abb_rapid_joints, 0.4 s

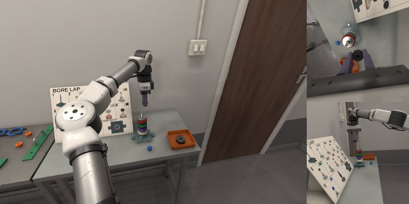R joints -24 109 83 64 75 104 -130, 841 -103 212, 0 0 -100, 100 -5 0, 27. Torso joints 535. Base. Camera 258 -20 552, 85 -19 -50, -22 -98 0
MoveAbsJ [-24.1,109.3,83.2,63.8,75.4,104.4,-129.7], vmax, fine, tool0;
g_MoveTo 26.8;
Set_torso [535.1];
Set_base [0.0,0.0,0.0];

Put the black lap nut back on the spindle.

MoveAbsJ [-31.2,110.1,83.4,74.0,71.9,102.1,-157.8], vmax, fine, tool0;
g_MoveTo 0.0;
